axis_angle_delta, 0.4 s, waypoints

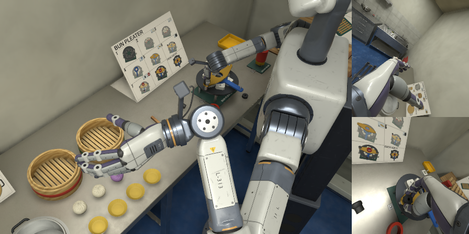R 401 -387 135, 1 0 -100, 29 -96 0, 21, tips 14 25 124, 24 61 126, 6 62 125, -10 43 56, -22 42 51. L 437 474 667, 98 -4 -22, -3 -100 4, 96, tips 15 12 123, 21 -106 124, 4 -106 125, -13 -107 122, -28 -104 102. Base. Camera 158 839 1220, 20 -64 -74, -94 -35 4

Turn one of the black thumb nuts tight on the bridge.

right position: 0.0 0.1 0.0; rotation: 0.01 0.05 -1.00 18.2; gripper: 0.7; thumb: 0.2 0.5 -0.1; index: -0.1 -0.3 -0.1; middle: 0.0 -0.1 -0.1; ring: 0.0 0.0 0.0; little: 0.0 0.0 0.0
left position: 0.1 0.0 0.0
base: 0.0 0.0 0.0
